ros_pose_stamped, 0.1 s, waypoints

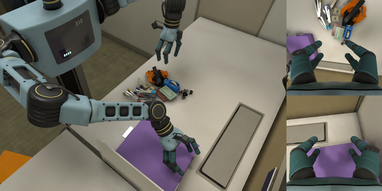R 677 -46 870, 69 -2 -72, -8 -100 -5, 79, tips 19 -48 131, 19 48 131, -19 48 131, -19 -48 131. L 391 255 996, 6 -14 -99, 0 99 -14, 59, tips 18 37 131, 19 -38 131, -19 -38 131, -19 38 131. Base. Camera 736 -360 1563, -39 51 -77, 79 61 0
right_pose: {position: {x: 0.6772, y: -0.0456, z: 0.8702}, orientation: {x: -0.927, y: 0.048, z: -0.371, w: 0.009}}
right_gripper: {position: 0.0794}
right_thumb: {thumb_x: 0.0186, thumb_y: -0.0478, thumb_z: 0.1309}
right_index: {index_x: 0.0186, index_y: 0.0478, index_z: 0.1310}
right_middle: {middle_x: -0.0186, middle_y: 0.0480, middle_z: 0.1311}
right_ring: {ring_x: -0.0186, ring_y: -0.0478, ring_z: 0.1310}
left_pose: {position: {x: 0.3907, y: 0.2549, z: 0.9962}, orientation: {x: 0.000, y: 0.997, z: -0.070, w: 0.029}}
left_gripper: {position: 0.0591}
left_thumb: {thumb_x: 0.0183, thumb_y: 0.0374, thumb_z: 0.1307}
left_index: {index_x: 0.0186, index_y: -0.0378, index_z: 0.1312}
left_middle: {middle_x: -0.0186, middle_y: -0.0378, middle_z: 0.1312}
left_ring: {ring_x: -0.0186, ring_y: 0.0378, ring_z: 0.1310}
base: {forward: 0.0000, left: 0.0000, turn_left: 0.000}

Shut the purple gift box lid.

right_pose: {position: {x: 0.6996, y: -0.0458, z: 0.8627}, orientation: {x: -0.925, y: 0.010, z: -0.379, w: -0.001}}
right_gripper: {position: 0.0799}
right_thumb: {thumb_x: 0.0186, thumb_y: -0.0474, thumb_z: 0.1309}
right_index: {index_x: 0.0186, index_y: 0.0477, index_z: 0.1309}
right_middle: {middle_x: -0.0186, middle_y: 0.0474, middle_z: 0.1308}
right_ring: {ring_x: -0.0186, ring_y: -0.0479, ring_z: 0.1314}
left_pose: {position: {x: 0.3906, y: 0.2549, z: 0.9961}, orientation: {x: 0.000, y: 0.997, z: -0.071, w: 0.029}}
left_gripper: {position: 0.0595}
left_thumb: {thumb_x: 0.0183, thumb_y: 0.0377, thumb_z: 0.1307}
left_index: {index_x: 0.0186, index_y: -0.0382, index_z: 0.1312}
left_middle: {middle_x: -0.0186, middle_y: -0.0381, middle_z: 0.1312}
left_ring: {ring_x: -0.0186, ring_y: 0.0382, ring_z: 0.1310}
base: {forward: -0.0003, left: -0.0004, turn_left: 0.001}
